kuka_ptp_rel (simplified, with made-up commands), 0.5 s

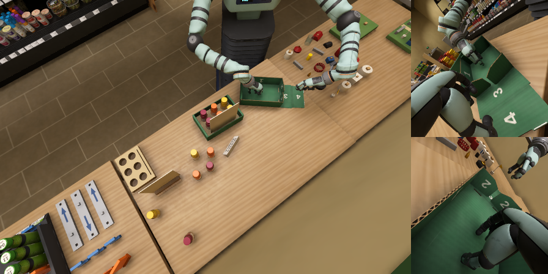R joints 67 31 -62 80 97 -62 -8, 523 14 15, 0 0 -100, 22 98 0, 25, tips 13 12 104, 13 63 105, 5 37 62. L joints 57 56 -40 71 137 -91 -45, 551 253 77, 0 -10 -100, -4 99 -10, 29, tips 13 -11 91, 13 -68 91, 5 -36 63. Torso joints 220. Base. Camera 1104 -210 956, -32 -6 -95, 0 100 -6

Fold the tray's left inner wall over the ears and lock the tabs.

R: PTP_REL {A1 0.00, A2 0.03, A3 -0.02, A4 0.10, A5 -0.06, A6 0.01, A7 0.09}
R: GRIP(42.8)
R: SET_thumb({thumb_x -0.8, thumb_y -5.9, thumb_z -0.4})
R: SET_index({index_x -0.8, index_y 9.7, index_z -1.4})
L: PTP_REL {A1 -0.60, A2 -5.40, A3 0.53, A4 -15.91, A5 3.44, A6 -8.69, A7 -13.57}
L: GRIP(29.0)
